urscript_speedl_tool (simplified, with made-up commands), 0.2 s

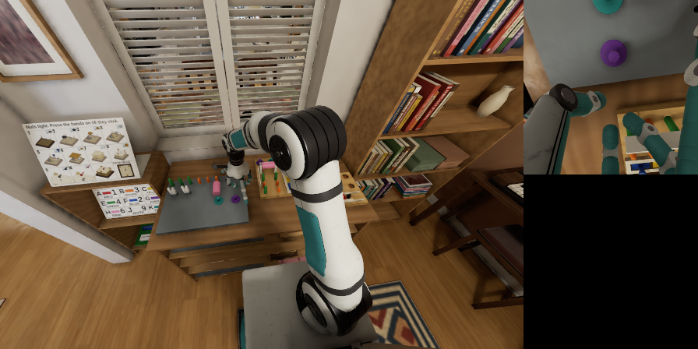R -102 651 525, 0 100 1, 81 -1 59, 27, tips 0 -21 146, 111 -36 131, 13 17 147, -13 17 146, -113 -37 129. Base. Head -8 48. Camera 814, 0 74 67, 100 0 0

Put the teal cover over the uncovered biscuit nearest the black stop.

speedl(in_tool([0.130, -0.194, 0.027, 0.02, -0.05, 0.42]), a=5)
rq_move(211)
set_thumb([0.000, 0.000, 0.000])
set_index([0.000, 0.000, 0.000])
set_middle([0.000, 0.000, 0.000])
set_ring([0.000, 0.000, 0.000])
set_little([0.000, 0.000, 0.000])
set_base([0.000, 0.000, 0.00])
set_head([0.00, 0.00])
